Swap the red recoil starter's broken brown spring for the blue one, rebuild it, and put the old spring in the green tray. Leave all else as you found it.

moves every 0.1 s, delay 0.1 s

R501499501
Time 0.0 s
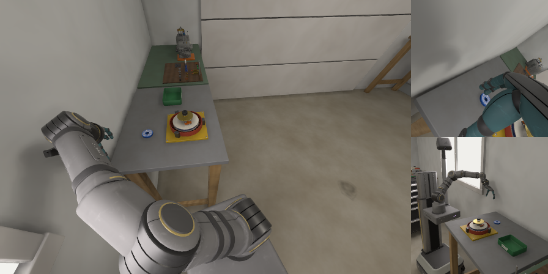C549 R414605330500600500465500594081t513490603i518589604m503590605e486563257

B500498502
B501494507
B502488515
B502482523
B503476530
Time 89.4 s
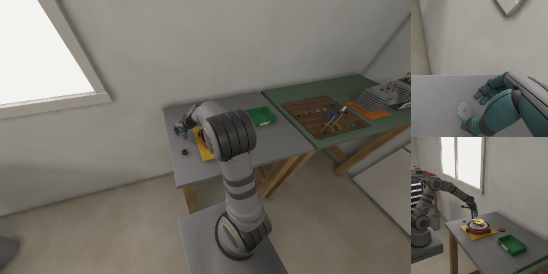C549 R470641376500600500421500561036t513515605i518563605m503563605e513553299

Rt500497500i500504501m500497499
Rt499489501i498512501m501484490
Rt500481500i497520500m501477476
Rt500478499i496521498m502478463
Ri497514497m501488472
R500500500t500491498
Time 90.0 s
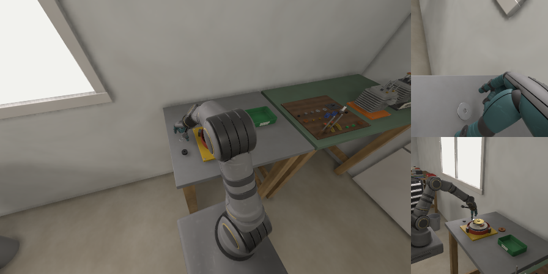C549 R470641376500600500421500562056t513493604i514587605m505537570e513553299

Rm500499494
Rm500500496
hold
Rm500501498
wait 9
R499503500t500508501i499495501
R498507500t500512497i499490497
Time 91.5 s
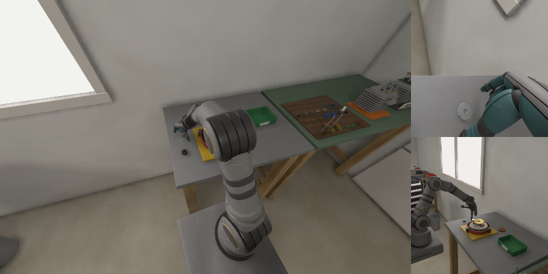C549 R470641376500600500421500562060t513490603i513588604m505537562e513553299

R498509500t500515492i500488492
R499508500t500513487i500490489
R500507501t500510489i500491488
R500506501t501510493i501490493
R500506501t500502499i501498499
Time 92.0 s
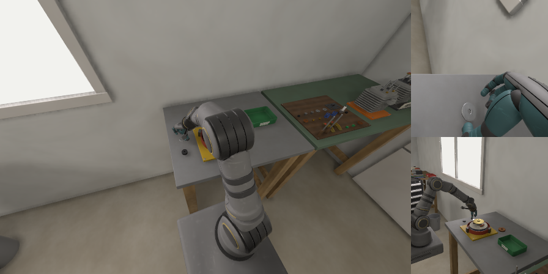C549 R469644376500600500421500562030t513510592i513569593m505537562e512554300

R500506500t500502499i500501499
R500506500t500502499i500498499
R501506500t500504499i501494498
R501506500t500501500i500498500
R501506500t500502500i500498500
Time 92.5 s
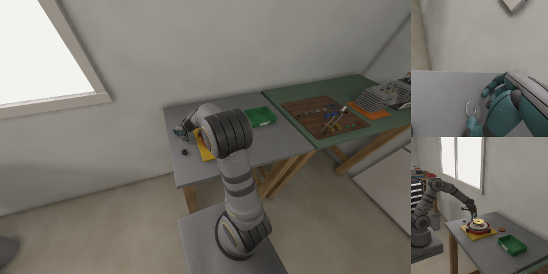C549 R469647376500600500421500561022t513515590i514563591m505537562e512555302

Rt500506499i500494498m500500498
Rt500499500i500499500m501500500
Rt500499500i500502500m500500501
Rm500500501
hold
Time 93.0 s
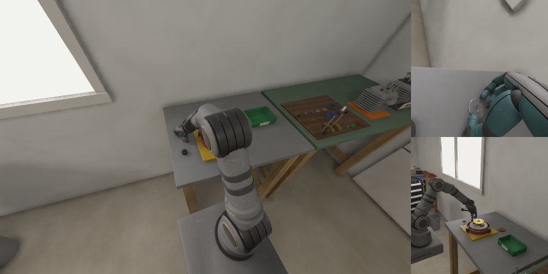C549 R469648376500600500421500562021t513516590i514562591m505537562e512555302

hold
R500501501
hold
Ri500500501
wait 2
R501501500t501505501i500496501
Rt501505500
Ri500495500
Ri500495500
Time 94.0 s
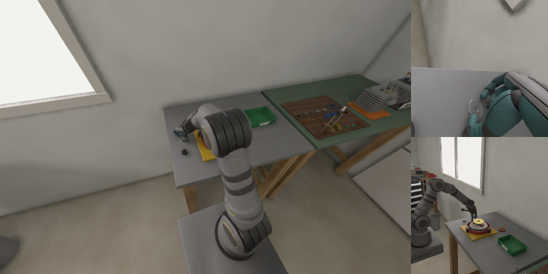C549 R469648376500600500421500561016t514520591i514560591m505537562e512555302

Rt500502500i500495500
Ri500496500
Rt500502500i500496500
Rt500499500i500499500
Rt500502499i500497499m500500498
Rm500500497
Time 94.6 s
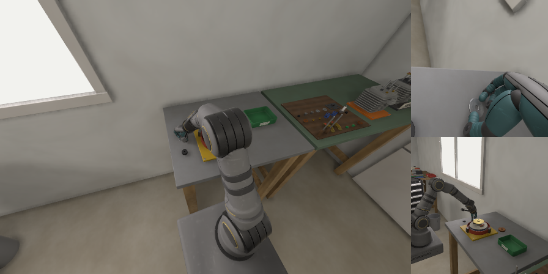C549 R469648376500600500421500562013t514521590i514555591m505537562e512556302

Rt500504499i500496499
Rm500500497
hold
Rm500500497
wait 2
R500491500m500500498
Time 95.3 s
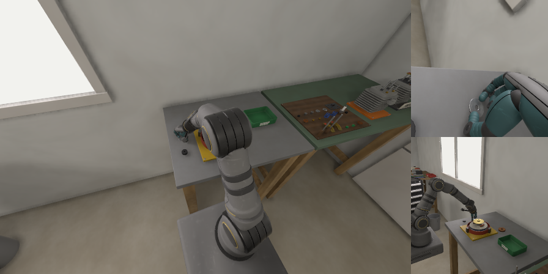C549 R469648376500600500421500562012t514522591i514556591m505537556e512555302

R501479500500499500500
R504462500500496500500
R510451500500493500500
R522446500499490500500
R536447499499488500500
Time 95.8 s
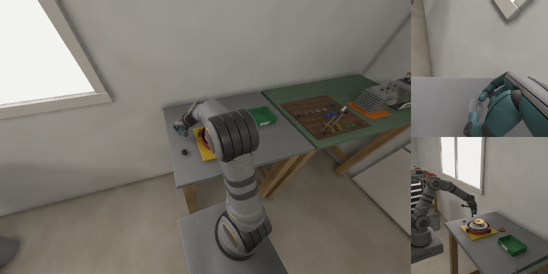C549 R472634376500600500417500556012t514522591i514556592m505537555e515552297

R550455499499487500500
R559465498500487500500
R565477499500487500500
R568486498500487500500
R569493499499487500500
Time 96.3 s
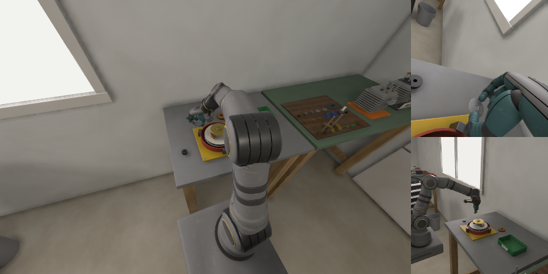C549 R495620376500600500408500540012t514522591i514556592m505537555e523550293

R566499498499488499500
R553505499499490499500
R538509499500492500500
R521509500500495500500
R510505500
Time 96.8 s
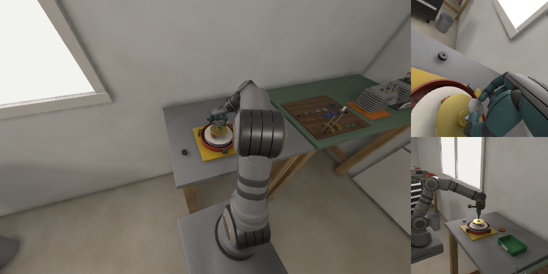C549 R516621375500600500404500527012t514522591i514556592m505537555e526551298

R503502500
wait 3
R501500500
R501501500
R501503500
R501504500
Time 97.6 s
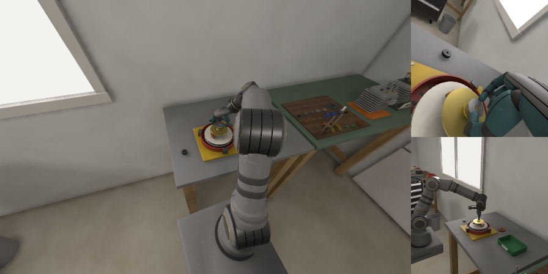C549 R517622375500600500403500526012t514522591i514556592m505537555e526551299

R501505500
R500506500
R500506501
R500507501
hold
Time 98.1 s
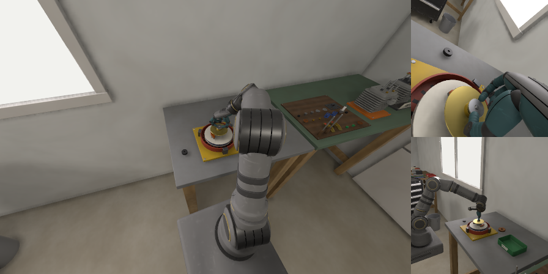C549 R517624375500600500403500526012t514522591i514556592m505537555e526552300

R500502500
hold
hold
Rt501502499i501497499
R500499500t500501500i500499500
Rt500499500i500501500
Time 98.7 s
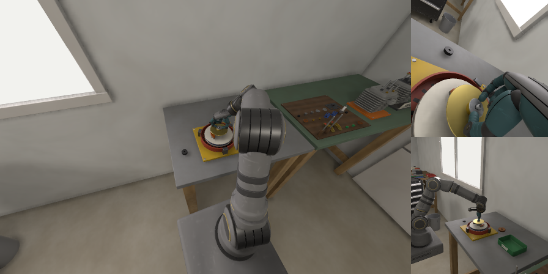C549 R517625375500600500403500526012t514522591i515556592m505537555e526552300

R500496500i500502500
R500488500t500497500i500503500
R499477500500499500500t499493500i499508500m500500503
R494463498500495500500m500500505
R487454494500490500500m500500505
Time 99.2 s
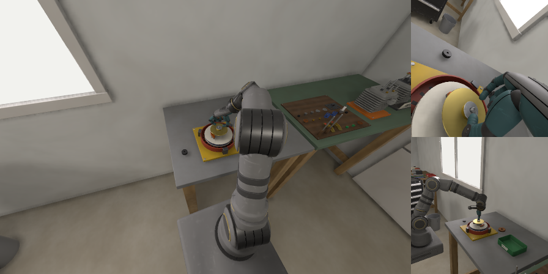C549 R516619375500600500403500525021t514516591i514563592m505537557e526551298

R471459486500485500500m500500504
R457472478500483500500m500500503
R446488472500482500500
R442500470500482500500
R442512470499482500500
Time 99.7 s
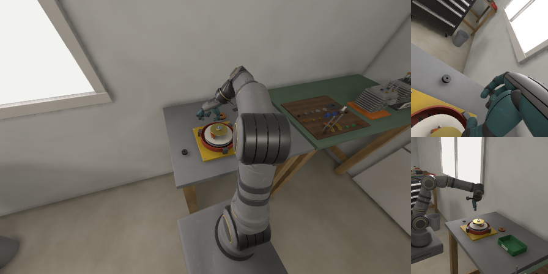C549 R499608366501600500400501502024t513514591i513564592m505537562e525549291

R444521472499482500500
R449533475499481500500
R456543478500481501500
R467551483500482501500e483507516
R478554488500483501500
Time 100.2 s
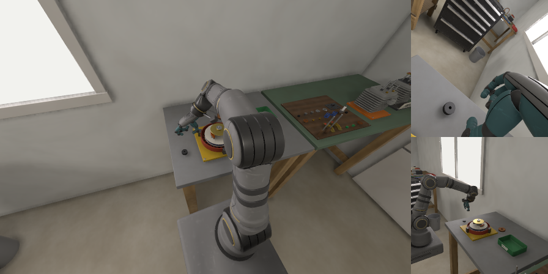C549 R479622356500600500403500475024t513514591i513564592m505537562e520550293

R487548493500486500500
R494538497500490500500
R498523499500494500500
hold
hold
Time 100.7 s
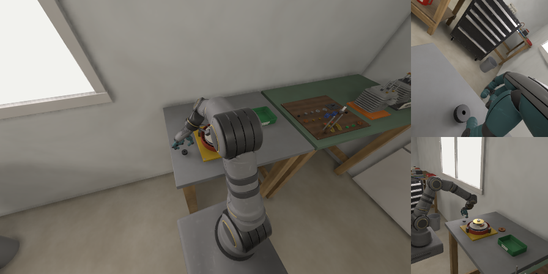C549 R476637354500600500408500461024t513514591i513564592m505537562e516553300

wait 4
Rt500499503i500503504m500500504
Rt501493510i500510511m499504520
Rt502483513i502519512m498524537
Rt501478509i504520507m498544537
Rt500483503i504512502m499547522
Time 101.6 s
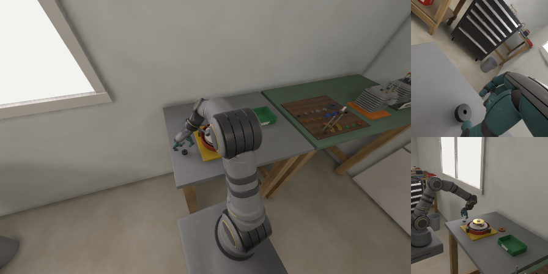C549 R476637354500600500408500461048t515503603i514580604m504547592e516553300

Rt498491500i503505500m500533507
Rt498496499
hold
hold
R500504499t500507502i500498501m500498500
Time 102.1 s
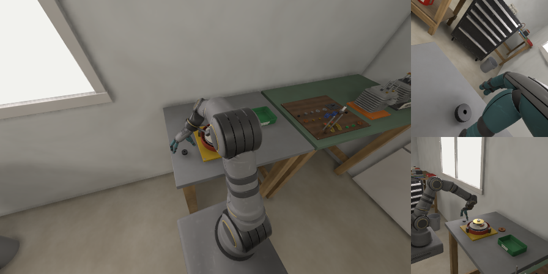C549 R476637354500600500408500461081t513489603i518589604m503589606e516553300

R499508499t500512501i500492501m500492499
R499512499t500511501i500488501m500489499
R499514499t500511500i500488500m500489500
R500515500t500511500i500489500m500488500
R500515500t500512500i500489500m500488500
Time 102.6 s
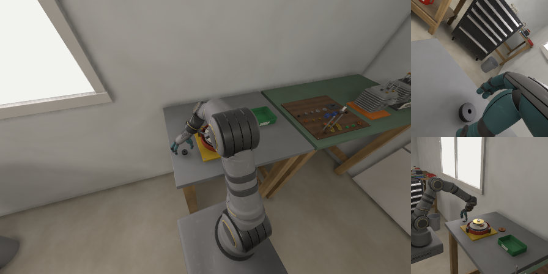C549 R475642353500600500408500461057t513505605i518574605m503575605e515554302

Rt500506500i500494500m500492500
R501505500t500504500m500499500
Rt500500499i500498500m500498500
Rt500499500i500499500m500499500
Rt500503500i500496500m500497500
Rt500502500i500498500
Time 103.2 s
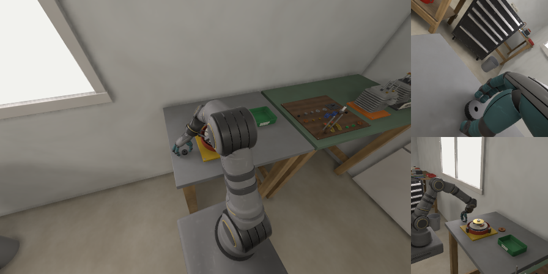C549 R475644353500600500408500461043t513511604i518566606m503567605e515555303

Rm500499500
Rt500501500i500497500m500498500
Rt500504500i500495500m500495500
Rt500505500i500495500
Ri500494500m500495500
Rt500504500i500494500m500495500
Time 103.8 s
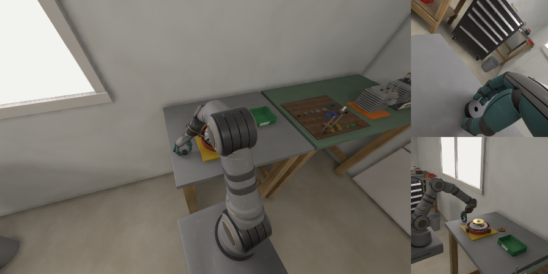C549 R475644353500600500408500461030t513517604i518559606m503561605e515555303

Rt500504500i500494500m500495500
Rt500504500i500494500m500495500
Rt500499500i500499500m500495500
Rt500499500m500495500
Rm500495500
